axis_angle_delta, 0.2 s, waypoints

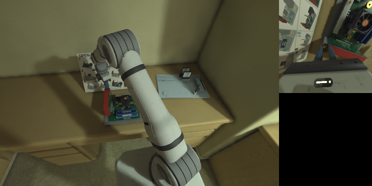R 631 252 141, -1 0 -100, -92 -39 1, 18. Camera -1 136 778, 63 -12 -77, -19 -98 0

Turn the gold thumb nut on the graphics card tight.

position: 0.1 0.0 0.1; rotation: 0.00 -0.02 -1.00 27.8; gripper: 1.4
